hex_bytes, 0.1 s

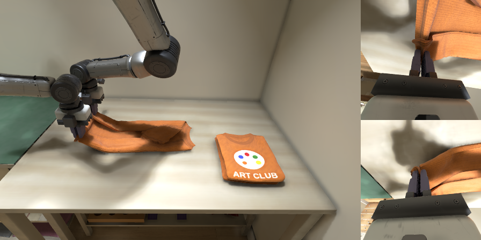R -356 441 683, -5 100 0, 100 5 5, 4. L -351 441 536, -5 100 0, 100 5 5, 7. Base. Camera 1308, 2 57 82, 100 -3 0

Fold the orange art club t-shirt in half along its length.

8008317B281F7FD7FFEFA8038317B181B7FD7F4FFF800800800
